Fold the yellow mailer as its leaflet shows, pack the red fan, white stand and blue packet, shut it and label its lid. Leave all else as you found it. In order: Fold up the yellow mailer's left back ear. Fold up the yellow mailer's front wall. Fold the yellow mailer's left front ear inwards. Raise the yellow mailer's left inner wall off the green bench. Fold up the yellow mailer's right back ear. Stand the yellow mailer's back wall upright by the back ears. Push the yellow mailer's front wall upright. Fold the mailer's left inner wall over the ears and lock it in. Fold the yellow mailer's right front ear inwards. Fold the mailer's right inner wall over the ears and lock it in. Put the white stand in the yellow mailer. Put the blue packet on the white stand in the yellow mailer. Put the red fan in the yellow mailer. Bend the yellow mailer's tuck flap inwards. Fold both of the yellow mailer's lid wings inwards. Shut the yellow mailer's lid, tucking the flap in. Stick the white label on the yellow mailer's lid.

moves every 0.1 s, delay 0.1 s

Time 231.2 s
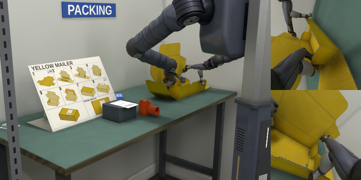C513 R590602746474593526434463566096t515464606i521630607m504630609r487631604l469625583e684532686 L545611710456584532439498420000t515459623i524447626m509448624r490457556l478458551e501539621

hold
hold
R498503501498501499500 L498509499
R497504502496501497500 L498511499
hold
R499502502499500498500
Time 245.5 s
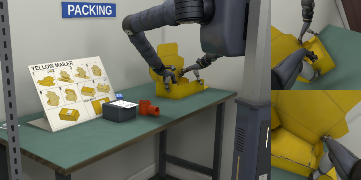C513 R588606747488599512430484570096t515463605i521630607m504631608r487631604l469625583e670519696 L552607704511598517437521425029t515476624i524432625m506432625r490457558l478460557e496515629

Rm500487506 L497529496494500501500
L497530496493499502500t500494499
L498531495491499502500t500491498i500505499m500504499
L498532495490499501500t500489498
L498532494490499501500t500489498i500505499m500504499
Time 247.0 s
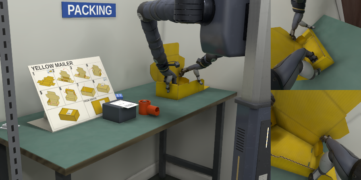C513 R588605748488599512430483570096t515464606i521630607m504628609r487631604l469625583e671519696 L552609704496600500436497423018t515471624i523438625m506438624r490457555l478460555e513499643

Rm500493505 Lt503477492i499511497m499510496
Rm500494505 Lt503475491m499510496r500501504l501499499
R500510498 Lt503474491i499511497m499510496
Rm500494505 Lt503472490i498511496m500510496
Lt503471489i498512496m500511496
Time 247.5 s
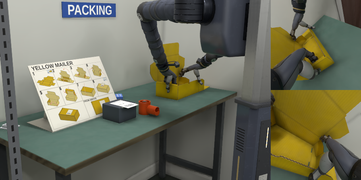C513 R588605748488599512431483570096t515464606i521630607m504629609r487631604l469625583e671519696 L552609704496600500436497423016t515470624i523440625m506440624r490457555l479459554e513499643

Rm500494504 Lm500511495l500500499
Lt504470488i498513495m499512494r500501503
Rm501495504 Lt504469487m499512494
Lt503472490i499511496m499511495r500500502
L499508497501499495500t501488497i500504499m500504499
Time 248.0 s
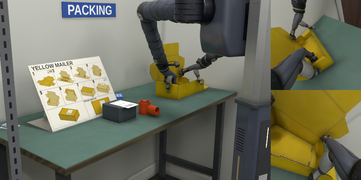C513 R588606748488599512431483570096t515464606i521630607m504630609r487631604l469625583e671519696 L551609704496600499436497423014t515470624i523441625m506441624r490457555l478459553e513499643

L499506498503499493500t500501500i500499500m500499500r500500501
L500503499506499491500t500501500i500497500m500497500
Rm500494503 L500500500508499491500t500502499i500496500m500496500
Rm500492504 L501497501508499491500t500501499i500496500m500496500
Rm500490505 L502495502509499491500t501506499i500490500m500489500r500503503l500500502
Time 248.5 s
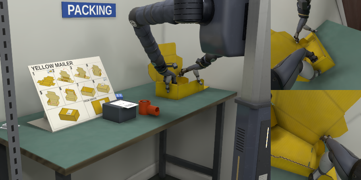C513 R587606748489599511430484570096t514463605i521630607m504634606r487631604l469625583e670519696 L552608704507599510437512423026t514477624i523435625m506436625r490456556l478459553e501508635

Rm500488506 L502493503509499492500t501515500i500480500m500479500r500501504
Rt501501501 L502492503508499493500t501524499i500470499m500470499r500501505
Rm500487506 L501494504507499494500t501522498i500473497m500481499r500501503l500500502
Rm501487506 L501497503505500496500t500510499i500485498m500494500r500500502
Rt501501501m501486506 L500499502502500498500t500498501i500502501m500502501r500500502l500500502
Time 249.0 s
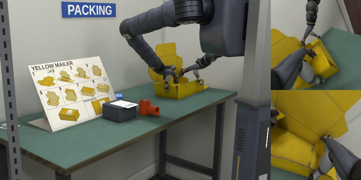C513 R587606748489599511430484570096t515463606i521630607m504632607r487631604l469625583e670519696 L553604706518595524441530425085t515504623i523400623m507407625r490459562l478459557e493519624

L501500501t500494501i500508502r500500502
Rt501501501m500487506 L501501501500500499500t500495501r500501504l501501503
Rm500487507 Lt501480501i500511501m500507499r500501501l501501501
Lt501465499i499517501m499514498r500500498l501500498
Rt501500501 Lt502460497i499519501m499515498
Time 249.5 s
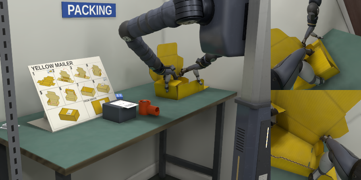C513 R587606748489599511430484570096t515464606i521630607m504631607r487631604l469625583e670519696 L553604706519595524441531425074t515500624i523407625m506416624r490459564l479460558e493520624

Lt500473499i500511501m500506499r500500498
Li500510501m500501500r500500499
Rm501488507 Lt500487501i499505502m500495501r500500502l501501501
Rt500500499 Lt500498502i498495501m499489502r499501527l503504515
Rt499500499 Lt500509501i498493501m499481502r497474555l500493540
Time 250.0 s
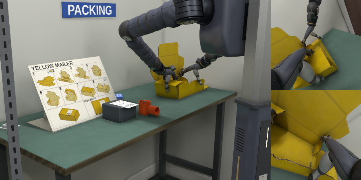C513 R587606748488599512431484570096t516464607i521630607m503630608r487631604l469625583e670519696 L554604706519595524441531425074t515497625i523400625m506416625r490462570l480462561e493520624

Rt500500499 Lt500514499i498494500m499483501r495442553l495459548
Lt500512498m499488499r496435530l490435528
Rm501488506 Lt500507498m499491499r498443510l494447504
Lr501472495l499479495
Lr502493498l500491496
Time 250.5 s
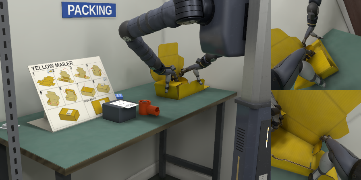C513 R587606748488599512431483570096t516463606i521630607m504631608r487631604l469625583e671519696 L554604706519595524441531425096t515513623i521395625m504394625r487388620l473401605e493520624

Rt499501501m501488506 Lr501503501
L501502502i500505501m500506500r501510502l499499500
L503506505498500502500i500505501r500508501
L505510508496500503500i500499499m500506500r500505500
L507512510495500503500m500506500r500505500l500503502
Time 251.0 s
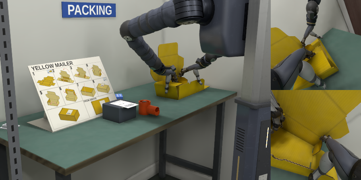C513 R587606748489599512431484570096t515464606i521630607m504630608r487631604l469625583e670519696 L555606708517596522440528425096t515515622i521401626m504400625r487398622l472398604e496519627

L507513510496500503500m500506500r500505500l500504502
L506510509497500503500m500506500r500505500
L505509507497500503500m500506500r500505500
L504506506497500503500m500505500r500505500l500502501
L502505504497500503500m500505500r500505500
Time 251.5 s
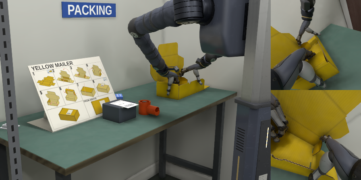C513 R587606748488599512431483570096t515464606i521630607m504630608r487631604l469625583e671519696 L558610711511598515439518423094t515514622i520400626m504410625r488407622l472403606e505516635

L500505502497500502500m500505500r500505500l501502501
L499505500m500505500r500505500l501503501
L498505500499500501500m500505500r500505500l500504502
L498505499498500501500m500505500r500505500
L498504499498500501500m500505500r500505500l500507502
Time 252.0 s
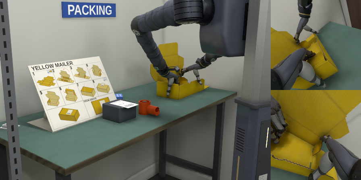C513 R587606748488599512431483570096t515464606i521630607m504630608r487631604l469625583e670519696 L557612710509599512439515422090t515513623i521400626m504417625r488414621l472407608e507514637

Rm501488505 L498504499498500501500m500505500r500505500l500508501
L498504499498500501500m500505500r500505500l500504501
L498505499499500502500m500505500r500499500l500499500
L498505499499500502500m500501500
L498505499498500501500t500479504i500504501m500502499r500496500l500501500
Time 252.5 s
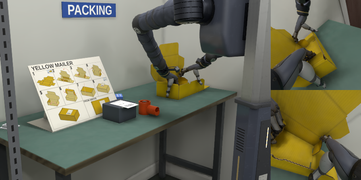C513 R587606748488599512431483570096t515464606i521630607m504629608r487631604l469625583e670519696 L556613709506599509438511422085t515512623i521401626m504423625r488416622l472411609e508513639

Rm501490506 L498505499498500501500t501460504i500514503m500507498r500498500
L498505499t502448498i500522502m500514496r500501500l500504501
L498505499499500501500t501462496i500519501m500516495r500505500l500501501
L498504500499500501500t501470493i500516500m500518494r500506500l500502500
L499501501499500501500t501473492i500513499m501518494r500506499l500501500
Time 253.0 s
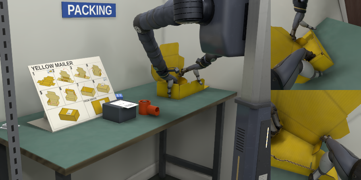C513 R587606748488599512431483570096t515464606i521630607m504630608r487631604l469625583e671519696 L555615707505600505438507422043t516480627i520416628m504427625r488418622l472414610e510512640

Rm501490506 L499501500t501473492i500514499m501519494r500504500l500499500
L498500500500500500500t501475493r500499500l500501500
Rt501500500 L497499500t502466485i501521494m500528492r500506499l501500500
L498500499501500500500t503460481i501529490m501535490r500506499l500499500
L498501499501499501500i501526491m503534489l500499500
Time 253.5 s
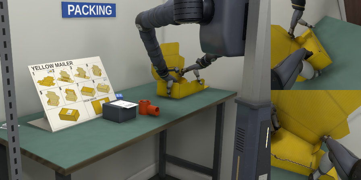C513 R587606748488599512431483570096t515464606i521630607m504631608r487631604l469625583e671519696 L554616707502600502438503422028t515477624i520429625m502437626r487425621l473414610e512510641

L498501498i501519494m503525493r500505500l500499500
Rm500488506 L498501497
L498500497t501457481i499515495r500504500
L498500496r500505499l500499500
Rm499487506 L498501497
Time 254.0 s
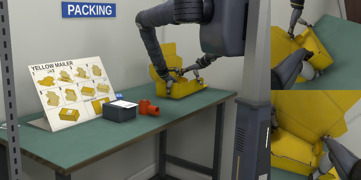C513 R587606748488599511430484570096t516463606i521630607m506632608r487631604l469625583e670519696 L553616705500600502438502421025t519477624i522433624m509441626r487428621l473413610e512508642

Rt499500500m498487506 L498501497
L498501497
L498501497
Rm497486506 L497500497t498457481i499513496m496522492r501505499
L498500497
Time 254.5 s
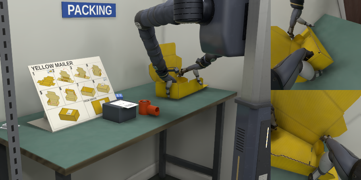C513 R587606748488599511430484570096t516463606i521630607m505631608r487631604l469625583e670519696 L552616704500600502438501421025t519477624i522433624m508441626r487428621l473413610e511508641

Rt498501500
Rm497486506
Rt498501501
hold
Lt499475492i499508498m498513496r500503499
Rm497485507 L501500498502498498500t500498500i500501500m500502500r500501500l500499500
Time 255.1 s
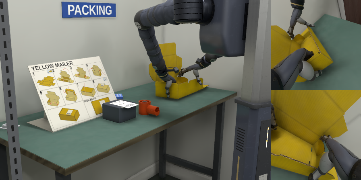C513 R587606748488599512430483569096t515464606i521630607m504631607r487631604l469625583e670519696 L552616704500600501438501421026t517478624i521433624m506442625r488429621l473413610e511508641

L502499498t500501500i500499500m501499501r500498500
L502497500503499497500t501502500i501497500m501498501r500497500l500497499
L501496500503499497500t500501500i500497500m501497501r500496500l500496499
Rm499486507 L501495500503500497500t499501499i500495500m501493500r500495500l500495498
Rt501500500 L501495500503500498500t498499500i499494501m499488499l500497499
